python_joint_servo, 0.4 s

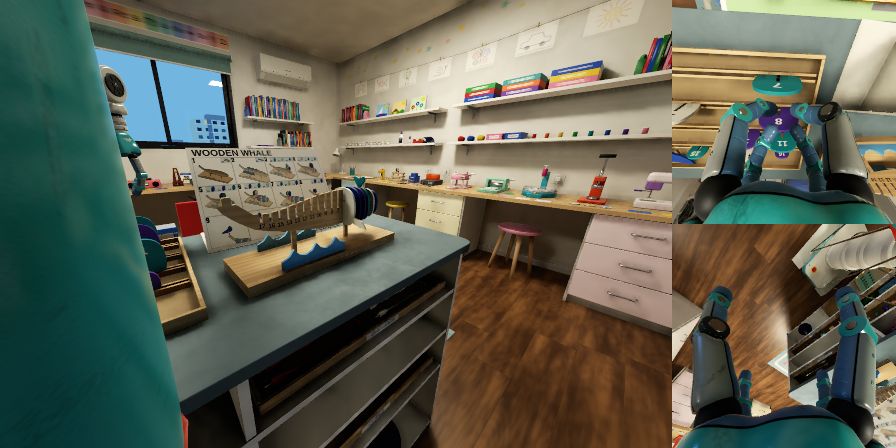R joints 123 68 -89 110 -54 91 156, 371 -196 1179, 0 0 -100, 0 100 0, 126, tips 0 -73 123, 72 0 123, 0 72 123, -72 0 123. L joints 60 135 -104 79 -51 67 -8, 77 774 1008, 1 -1 -100, 67 74 0, 24, tips 0 19 123, 19 0 123, 0 -19 123, -19 0 122. Torso joints 450. Base. Head 52 17. Camera 134 73 1088, 59 75 -30, 78 -62 0
right.servo_j([2.144, 1.179, -1.549, 1.927, -0.942, 1.580, 2.721])
right.gripper.move(0.126)
right.move_thumb(0.000, -0.073, 0.123)
right.move_index(0.072, 0.000, 0.123)
right.move_middle(0.000, 0.072, 0.123)
right.move_ring(-0.072, 0.000, 0.123)
left.servo_j([1.052, 2.359, -1.816, 1.385, -0.884, 1.172, -0.131])
left.gripper.move(0.024)
left.move_thumb(0.000, 0.019, 0.123)
left.move_index(0.019, 0.000, 0.123)
left.move_middle(0.000, -0.019, 0.123)
left.move_ring(-0.019, 0.000, 0.122)
torso.move(0.450)
base.move(0.000, 0.000, 0.000)
head.move(0.901, 0.302)

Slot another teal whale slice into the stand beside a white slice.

right.servo_j([2.144, 1.179, -1.549, 1.928, -0.942, 1.579, 2.721])
left.servo_j([1.090, 2.346, -1.903, 1.360, -0.876, 1.126, -0.214])
left.move_index(0.020, 0.000, 0.123)
left.move_ring(-0.019, 0.000, 0.123)
